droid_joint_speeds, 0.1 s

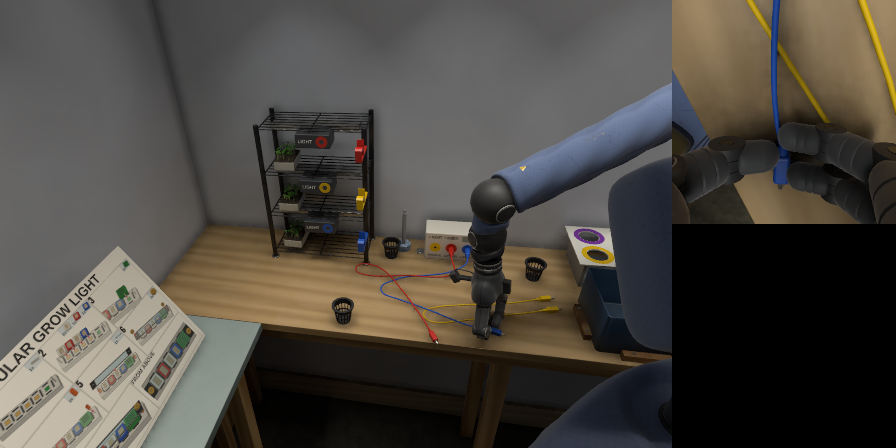R joints 123 40 -127 133 -69 15 -132, 535 -232 8, -12 -8 -99, 62 -79 0, 2, tips 0 -15 159, 15 5 162, -15 13 159. Torso joints 578. Base. Camera -54 334 820, 79 -27 -55, -35 -94 -5

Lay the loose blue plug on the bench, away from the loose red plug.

[0.00, 0.00, 0.00, 0.00, 0.00, 0.00, 0.00, 0.91, 0.000, -0.070, 0.030, 0.000, 0.092, 0.019, 0.000, 0.070, 0.019, 0.000, 0.000, 0.000, 0.00]
